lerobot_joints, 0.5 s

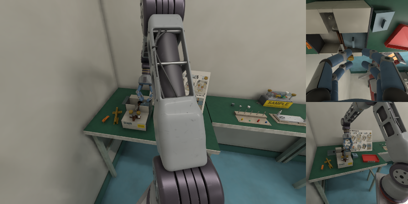R joints 41 38 90 8 77 105, 689 -308 966, -23 38 -89, -87 -50 1, 23, tips 18 -19 146, 18 19 146, -18 19 147, -18 -19 146. Torso joints 403. Base. Head -50 37. Camera 270 123 1388, 51 -62 -60, -77 -64 0
{"j1.pos": 41.2, "j2.pos": 38.1, "j3.pos": 90.1, "j4.pos": 8.2, "j5.pos": 77.4, "j6.pos": 105.3, "grip.pos": 18, "thumb_x.pos": 18.1, "thumb_y.pos": -19.4, "thumb_z.pos": 146.2, "index_x.pos": 18.4, "index_y.pos": 19.4, "index_z.pos": 146.3, "middle_x.pos": -18.4, "middle_y.pos": 19.3, "middle_z.pos": 146.5, "ring_x.pos": -18.4, "ring_y.pos": -19.4, "ring_z.pos": 146.5, "t1.pos": 402.7, "forward.pos": 0.0, "left.pos": 0.0, "turn_left.pos": 0.0, "pan.pos": -50.5, "tilt.pos": 36.8}

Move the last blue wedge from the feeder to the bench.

{"j1.pos": 40.5, "j2.pos": 39.3, "j3.pos": 90.0, "j4.pos": 9.1, "j5.pos": 76.5, "j6.pos": 105.4, "grip.pos": 18, "thumb_x.pos": 18.0, "thumb_y.pos": -19.4, "thumb_z.pos": 146.2, "index_x.pos": 18.4, "index_y.pos": 19.4, "index_z.pos": 146.4, "middle_x.pos": -18.4, "middle_y.pos": 18.6, "middle_z.pos": 146.4, "ring_x.pos": -18.4, "ring_y.pos": -18.7, "ring_z.pos": 146.3, "t1.pos": 402.7, "forward.pos": -0.1, "left.pos": 0.1, "turn_left.pos": 0.0, "pan.pos": -50.4, "tilt.pos": 36.8}
